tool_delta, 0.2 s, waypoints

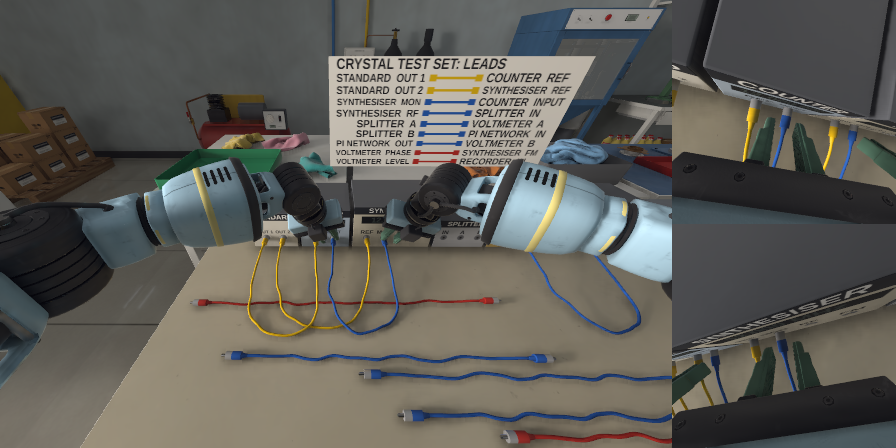R 137 376 452, -24 87 43, 96 28 -2, 24. L -18 376 453, 25 87 43, 96 -28 0, 24. Base. Head 0 37. Camera 445, 0 60 80, 100 0 0

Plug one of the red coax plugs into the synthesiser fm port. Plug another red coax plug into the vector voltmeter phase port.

R494513471491503509500 L494481469509503490500 B500500500 E501500
